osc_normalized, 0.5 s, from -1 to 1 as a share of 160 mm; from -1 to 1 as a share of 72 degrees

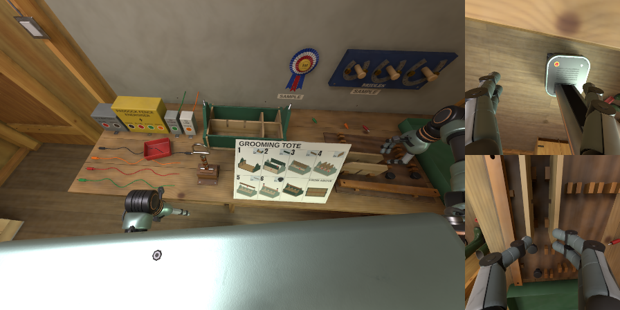R 412 -697 149, 4 -1 -100, 99 -13 4, 32, tips 0 -25 146, 12 24 146, -12 24 147. L 250 256 28, 0 0 -100, 0 -100 0, 126, tips 0 75 145, 12 -74 147, -12 -74 147. Base. Camera 117 -5 742, 50 -3 -87, -6 -100 0

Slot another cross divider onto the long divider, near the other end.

[0.000, 0.007, 0.004, 0.000, 0.000, 0.000, 0.50, 0.000, 0.000, 0.000, 0.000, 0.000, 0.000, 0.000, 0.000, 0.000, 0.001, 0.006, -0.002, -0.002, 0.000, 0.000, -1.00, 0.000, 0.000, 0.000, 0.000, 0.000, 0.000, 0.000, 0.000, 0.000, 0.107, 0.653, -0.032]
